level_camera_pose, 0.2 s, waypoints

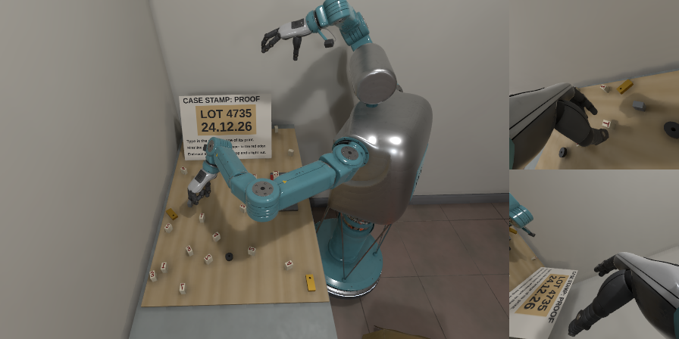R 83 402 956, -29 89 35, -95 -30 -4, 96, tips 15 -12 123, 21 106 124, 4 106 125. L -211 809 636, 1 100 1, 70 -2 71, 21, tips 15 -22 125, 15 -72 125, 6 -44 74. Base. Camera 925, -1 72 70, 100 1 0
R521600489471589535405470496096t500500500i500500500m500500500 L447702409501600501570498571021t500500500i500500500m500500500 B500500500

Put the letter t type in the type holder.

R521600489472590535404471497096 L445711403501600500521499598021
